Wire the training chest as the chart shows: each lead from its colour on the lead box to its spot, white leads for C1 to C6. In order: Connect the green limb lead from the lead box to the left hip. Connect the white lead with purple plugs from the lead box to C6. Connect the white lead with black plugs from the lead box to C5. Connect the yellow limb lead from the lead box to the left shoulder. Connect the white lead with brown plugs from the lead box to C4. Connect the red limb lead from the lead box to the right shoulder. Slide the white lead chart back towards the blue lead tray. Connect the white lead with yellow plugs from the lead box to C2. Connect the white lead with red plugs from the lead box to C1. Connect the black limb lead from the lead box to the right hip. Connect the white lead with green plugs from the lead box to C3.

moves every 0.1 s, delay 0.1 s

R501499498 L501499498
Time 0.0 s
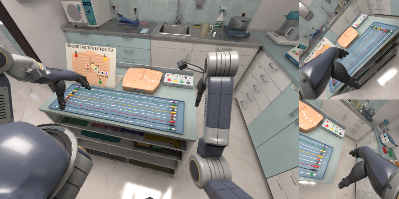C546 R552595346500600500545500589096t515488623i521606624m504606625r487607622l472604602e541604275 L429583332501600500455500411096t515512623i521394624m504394625r487393622l472396602e391596277

L500500498
L498503498
L494507497500499501500
L490512495
L486517493500499502500
L484522491499498502500
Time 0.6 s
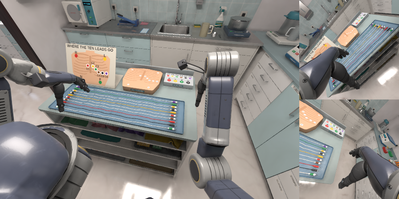C546 R553595346500600500545500589096t515488623i521606624m504606625r487607622l472604602e541604275 L426586331500600500456500410096t515512623i521394624m504394625r487393622l472396602e392599274

L482527490499498503500
R500500499 L481531487499499503500
L481534484499499503500
L482536482500499503500
L485537480500499504500
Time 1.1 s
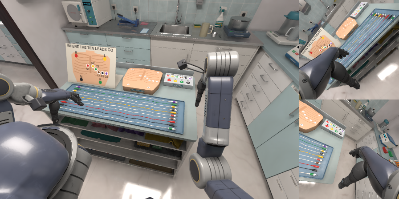C546 R552595346500600500545500589096t515488623i521606624m504606625r487607622l472604602e541604275 L416603326495600498458496409096t515512623i521394624m504394625r487393622l472396602e400612260

L489538479500500504500
L492537480501501504500
L496535482502501504500
L499531484502502505500
L502527487503502505500
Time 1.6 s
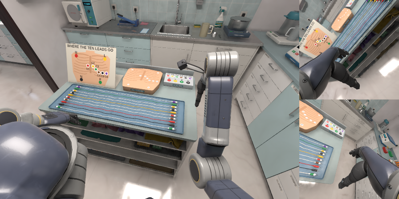C546 R552595346500600500545500589096t515488623i521606624m504606625r487607622l472604602e541604275 L410624316488599500459495409096t515512623i521394624m504394625r487393622l472396602e421627246

L504523491505502506500
L504518495506503507500
L503513499506503507500
L502508502506502508500
L500503505506502509500
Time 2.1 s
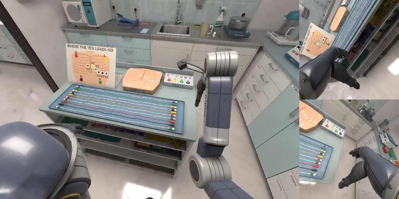C546 R552595346500600500545500589096t515488623i521606624m504606625r487607622l472604602e541604275 L410636313477597510455499411096t515512623i521394624m504394625r487393622l472396602e449636250

L497498506506501509500
L495494506506500510500e526499528
L493492507506500510500e524497532
L491490507506500510500e518496531
L491489505504500509500e513495527
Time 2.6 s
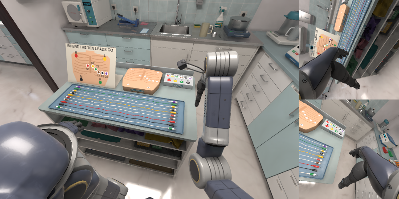C546 R552595346500600500545500589096t515488623i521606624m504606625r487607622l472604602e541604275 L407635317460589522454501411096t515512623i521394624m504394625r487393622l472396602e466637265

L491489503503499508500e509495524
L492490502503499507500e507495520
L494492501503499505500e505496515
L496494500502499504500e503497510
L498496500e502498505
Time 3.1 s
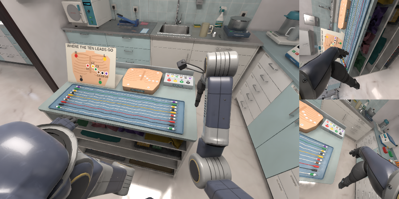C546 R552595346500600500545500589096t515488623i521606624m504606625r487607622l472604602e541604275 L402629320448581527455500411096t515512623i521394624m504394625r487393622l472396602e470634277

Le500499502
hold
hold
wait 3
L500499497
L501498497
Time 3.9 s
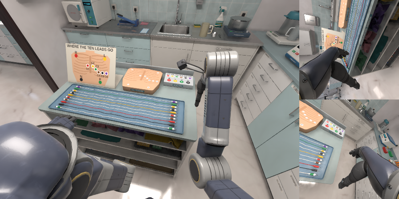C546 R552595346500600500545500589096t515488623i521606624m504606625r487607622l472604602e541604275 L402628320446580527455500411096t515512623i521394624m504394625r487393622l472396602e471634279

hold
hold
hold
B504502502
B512507508
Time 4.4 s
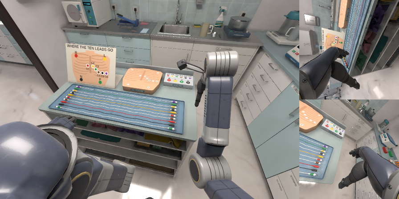C546 R552595346500600500545500589096t515488623i521606624m504606625r487607622l472604602e541604275 L402628320446580527455500411096t515512623i521394624m504394625r487393622l472396602e471634278

B523513515
L499502503 B533518521
B541523525
B547527529
B550529532
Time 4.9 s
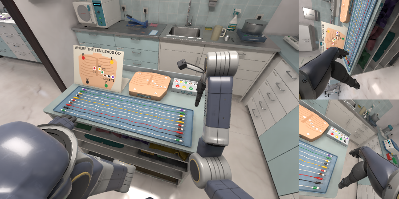C546 R552595346500600500545500589096t515488623i521606624m504606625r487607622l472604602e541604272 L402628320446580527455500411096t515512623i521394624m504394625r487393622l472396602e471634276

B551529533
B550529532
B546527530
B540523526
B533518521
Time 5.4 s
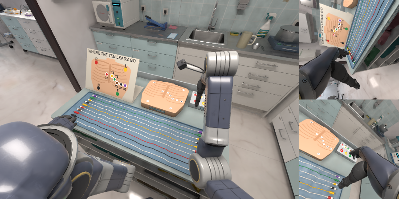C546 R552595346500600499545500589096t515488623i521606624m504606625r487607622l472604602e541604271 L401628319446580527455500411096t515512623i521394624m504394625r487393622l472396602e471634275

B524513515
R502498495 B513507508
hold
hold
hold
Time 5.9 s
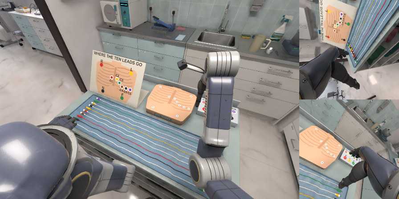C546 R552595345500600500545500589096t515488623i521606624m504606625r487607622l472604602e541604274 L402628319446580527455500411096t515512623i521394624m504394625r487393622l472396602e471634278

hold
hold
hold
hold
hold
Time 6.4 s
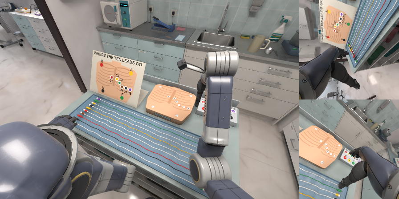C546 R552595346500600500545500589096t515488623i521606624m504606625r487607622l472604602e541604274 L402628320446580527455500411096t515512623i521394624m504394625r487393622l472396602e471634278

hold
hold
R500502499 L500501499
R501508499e500508500 L501508500e501508500
R501514499e500515501 L501515499e500517500
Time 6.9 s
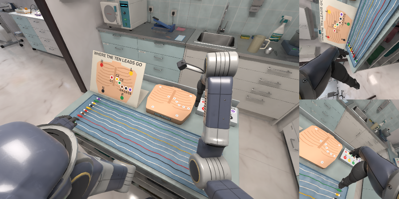C546 R552595346500600500545500589096t515488623i521606624m504606625r487607622l472604602e541604275 L401629320446580527455500411096t515512623i521394624m504394625r487393622l472396602e471633278

R500518498e500519501 L501518498e499521500
R500516498e501517501 L500515498e499518500
R501509498e501510500 L500509499e500511500
R501502499
hold
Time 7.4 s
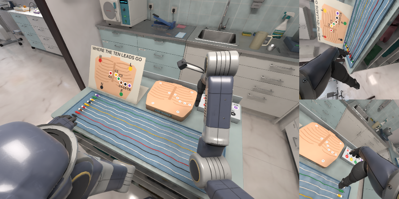C546 R552595346500600500545500589096t515488623i521606624m504606625r487607622l472604602e541604275 L402628320446580527455500411096t515512623i521394624m504394625r487393622l472396602e470634278

hold
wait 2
Li499500500m500507500r500502500
Li497500500m500533494r500520501l501508504
Li495500500m501555473r501551487l503537506
Li495500500m502551457r502562457l507561486
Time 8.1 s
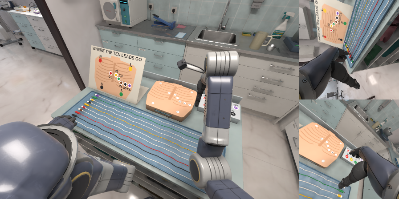C546 R552595346500600500545500589096t515488623i521606624m504606625r487607622l472604602e541604275 L402628320446580527455500411091t515512623i519394624m504416623r487406623l472401605e471634278

Lm502527461r502542447l506553460
Lm501508478r502515463l505526456
Lm500503492r501501487
Lm500501495r500500498
Lr500500498
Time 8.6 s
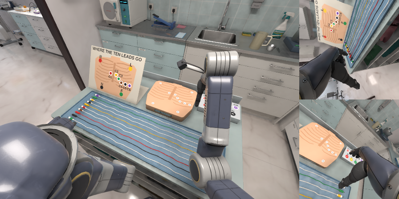C546 R552595346500600500545500589096t515488623i521606624m504606625r487607622l472604602e541604275 L402628320446580527455500411071t515512623i515395624m506457578r490460570l479461564e471634278

Lr500500498l500500498
Ri499500500m500490500r500497501 Lr500500498
Ri497500500m500466493r500476499l501488505 Lr500500498l500500498
Ri495500500m501445471r501442481l505457504 Ll500500498
Ri495500500m502451457r502440455l507437480
Rm502474462r502463451l505450456 Lr500499499
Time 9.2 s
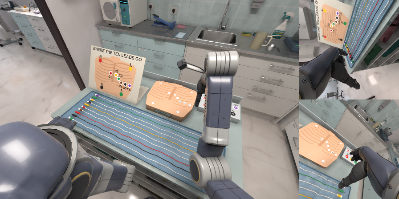C546 R552595346500600500545500589085t515488623i518605624m505570616r487577620l474587608e541604275 L402628320446580527455500411071t515512623i515395624m506457575r490460567l479461561e471634278

Rm501492480r501489468l503478458
Rm500498493r501499489l501498478
Rm500500495l500502493
Rm500500496r501500498l500501496
Rr500501496l500501497
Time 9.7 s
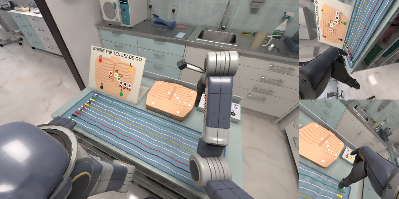C546 R552595346500600500545500589072t515488623i515605624m506543577r490539571l479538563e541604275 L402628320446580527455500411071t515512623i515395624m506457575r490460566l479461560e471634278

Rr500501496
hold
hold
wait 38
R501500498500500499500t500501500i500498501 L501500500t500499500i500502501
R501503496498500495500t500509502i500485502 L501500509t500491502i500515502
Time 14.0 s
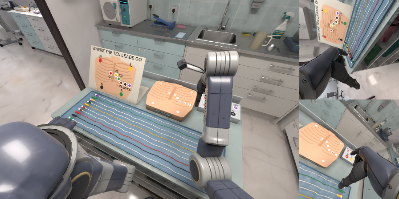C546 R552595346500600500545500589072t515488623i515605624m506543575r490540566l479539560e541604275 L402628320446580527455500411071t515512623i515395624m506457575r490460566l479461560e471634278

R502508493496500491500t500512501i500483501 L501500520t500488501i500517501
R503514490495500490500t500515501i500487500 L502501531t500485501i500513500
R505519487495500491500t500511500i500490500 L504501539t500489500i500510500e506494516
R507523484495500491500t500511500i500487500 L506501544t500489500i500513500e509491521
R508527481495500490500t500512500i500488500 L507501547t500488500i500512500e509490521
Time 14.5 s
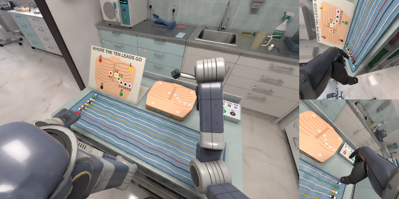C546 R554601342515599493545500589046t515504625i515587625m506543575r490540566l479539560e542608272 L403629334447580527455500411046t515496625i515413625m506457575r490460566l479461560e472632282

R509529480496500491500t500511500i500488500 L508502548t500489500i500512500e509489521
R509530480496500491500t500510500i500488500 L508503548t500490500i500512500e509489521
R509530480495500491500t500509500i500488500 L508503548t500491500i500512500e507488520
R510530480495500492500t500509500i501489500 L508503548t500491500i501511500e506487519
R510531481496500492500t500511500i500494500 L508505548t500489500i500506500e505486519
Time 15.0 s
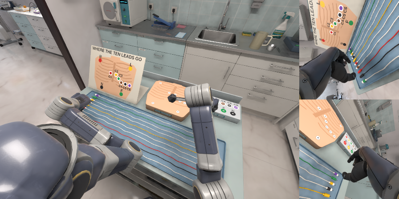C546 R559617332532593484545500589021t515519625i515567626m506543575r490540566l479539560e545620260 L406631361447580526455500411020t515481625i515433626m506457575r490460566l479461560e476626295

R511531482496501492500t500511500i500496500 L508506547t500489500i500504500e504486519
R510529484496501492500t500504499i500494499m500500499r500500499l500500499 L508507546t500497499i500505499m500500499l500500499e502486519
R509526486496500492500t500502500i500499500m500501500l501500500 L507509545t500498500i500501500e499487518
R509523488496500493500t500502499i500498499 L505511540t500497499i500502499e497488516
R508521490497500493500t501507498i501496498m500500499r500500499l500500499 L502512533t501492498i501505498m500500499r500500499l500500499e496490513
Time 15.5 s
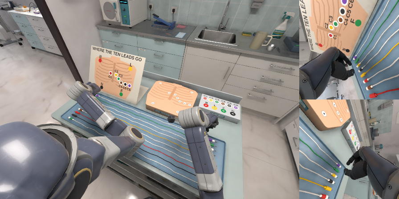C546 R565633322546586477545500589005t515530624i516558625m506543574r490540566l479539559e547629247 L410635387446580526455499411006t515470624i516442625m506457574r490460566l479461559e478618306

R507518492498500494500t500501500i500501500m500499500r500500501l499500500 L499514524501501500500t500499500i500499500m500500501r500501500l501500500
R506514495498500496500t500503499i500498499m500500499r500500499l500500499 L497514515t500497499i500502499m500500499r500500499
R504507497t500506499i501495499m500500497r500500497l500500498 L498508506t500495499i501505499m500500497r500500497l501499498
R501502498500500499500t500509497i501492497m500500497l501501497 L500502501t500492497i501508497l501500497
Ri501494498m500500497r500500497 Li501506498m500500497r500500497
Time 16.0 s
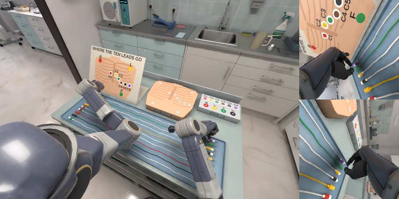C546 R569642319553580473546500589000t516536623i517554624m506544573r490540565l479539558e549632241 L410642400447580527455500411000t516464623i516445624m506457573r490460565l479461559e475615310

Rt499495502i498508502m500500502r500500502l500500502 Lt499505502i498492502m500500502r500500502l500500502
R501499499r500500502l500500502 Lr500500502
hold
Rm500500501r500500502l500500501 Lm500500502r500500502l500500501
R501498498m500500501
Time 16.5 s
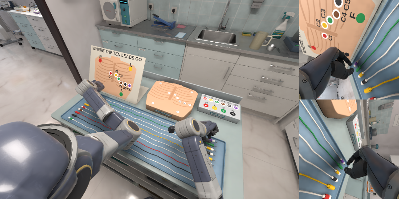C546 R569642319554580473546500589002t515535624i516559625m506544573r490540564l479540558e548632241 L410642400447580527454500411002t515466624i516441625m506457573r490460565l479461559e475615310

hold
Rl500499501 Li500499500
hold
hold
R503510498497500495500 L496508499503500505500
R505519498495500491500 L493516500505499510500
